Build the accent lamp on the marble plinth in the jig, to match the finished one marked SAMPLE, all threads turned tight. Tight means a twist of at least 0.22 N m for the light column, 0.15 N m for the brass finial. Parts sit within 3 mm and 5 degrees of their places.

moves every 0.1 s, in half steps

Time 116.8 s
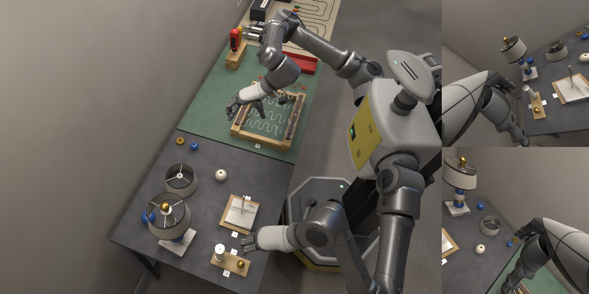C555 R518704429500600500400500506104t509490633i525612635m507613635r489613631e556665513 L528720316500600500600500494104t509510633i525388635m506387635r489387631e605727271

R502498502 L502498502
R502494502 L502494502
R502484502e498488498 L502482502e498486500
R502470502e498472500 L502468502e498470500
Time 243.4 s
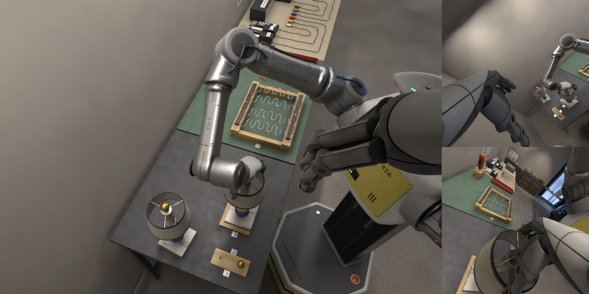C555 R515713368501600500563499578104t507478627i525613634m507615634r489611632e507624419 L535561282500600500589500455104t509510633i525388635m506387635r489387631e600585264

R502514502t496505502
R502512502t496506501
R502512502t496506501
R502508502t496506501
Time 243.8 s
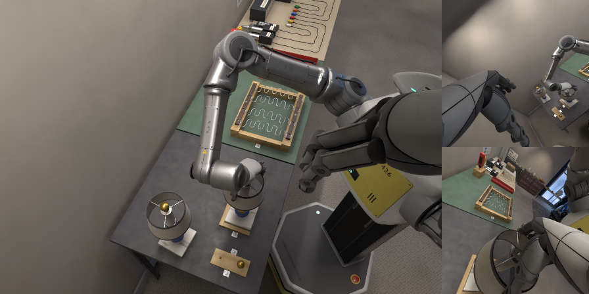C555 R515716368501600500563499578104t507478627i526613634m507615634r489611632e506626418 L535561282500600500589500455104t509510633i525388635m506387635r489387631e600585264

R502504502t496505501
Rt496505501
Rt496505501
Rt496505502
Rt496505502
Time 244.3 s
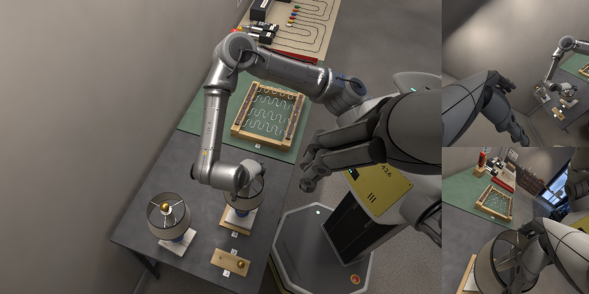C555 R515717368501600500563499578104t507478627i526613634m507615634r489611632e506626418 L535561282500600500589500455104t509510633i525388635m506387635r489387631e600585264

Rt497504501i499494501r500499500
Rt499502500i500498501m500499500
Rt500500499i500501500m500501500r500501500
Rt500499500
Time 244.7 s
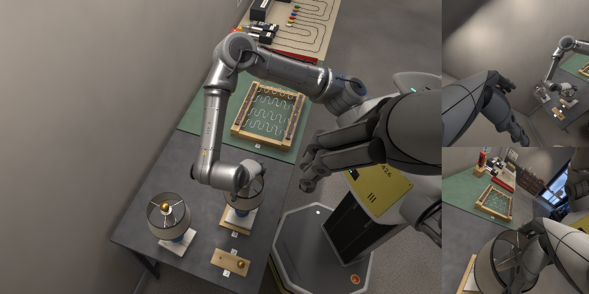C555 R515717368501600500563499578104t507477627i526615633m507615634r489611632e506626418 L535561282500600500589500455104t509510633i525388635m506387635r489387631e600585264

R500500502500502500500t500499500i500500499m500501499r500501500
Rt500498500i500500499m500501499r500501499
Rt499496499i500503498m500503498r500503498
R502498502500502500500t499493494i500510494m500509494r500509495
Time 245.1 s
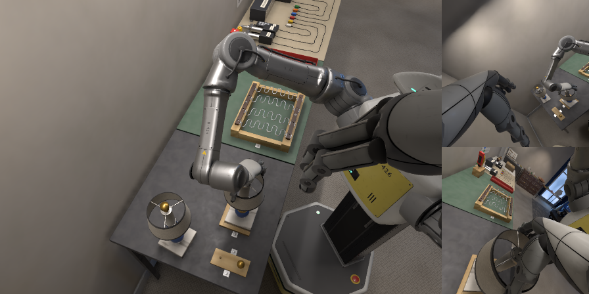C555 R515717368501600500563499577104t507475626i526615632m507617633r489613631e506626418 L535561282500600500589500455104t509510633i525388635m506387635r489387631e600585264

Rt499491490i499515490m500510492r500514492
Rt500494493m500511492r500515490
Rt500495494i499507495m500508495r500510492
R502500502498502500500t500497496i500503498r500506495
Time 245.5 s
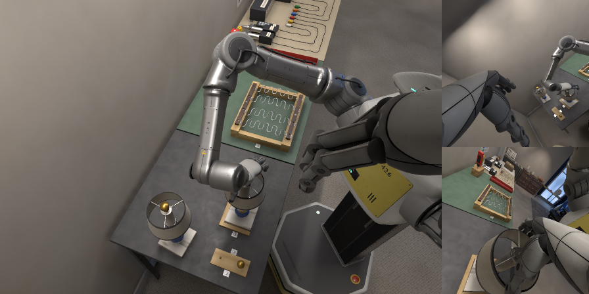C555 R515717368501600500564499577104t506467619i525630622m507630623r489630620e506626418 L535561282500600500589500455104t509510633i525388635m506387635r489387631e600585264

R502494502t500498499
R502472502500498500500
R502448500500494500500
R502438500t500500499
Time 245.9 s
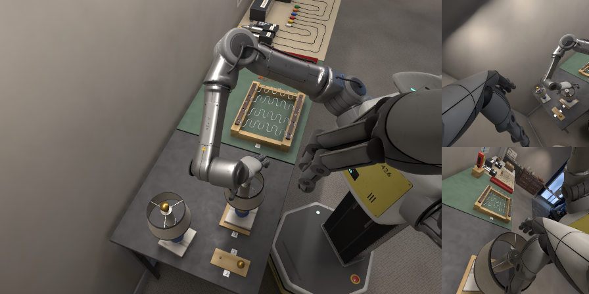C555 R515712368501600499563500578104t506466618i525632622m507632622r489632618e507624420 L535561282500600500589500455104t509510633i525388635m506387635r489387631e600585264

R502444502500498500500t500501501e516470501
R502466502t500502501e510482500
Rt500502502
Rt500502503
